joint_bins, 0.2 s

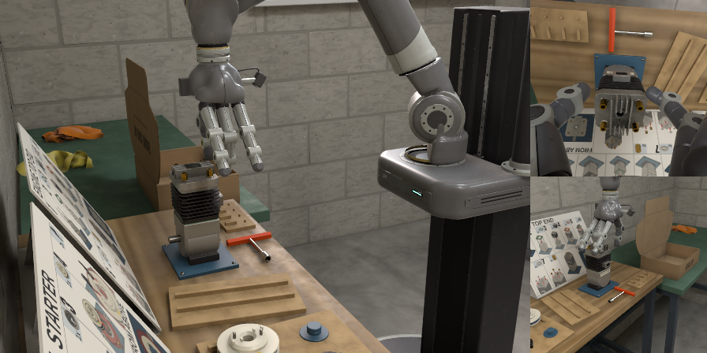R joints 35 24 51 93 -44 85 -96, 595 46 1050, 1 1 -100, -2 100 1, 74, tips 0 -50 176, 30 125 157, 0 48 178, -30 124 157. Torso joints 680. Base. Camera 899 1035 1364, -35 -88 -33, -92 38 -2

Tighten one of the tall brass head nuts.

129 127 128 130 129 127 128 124 128 127 128 128 128 128 128 128 128 128 128 128 128 128 128 128
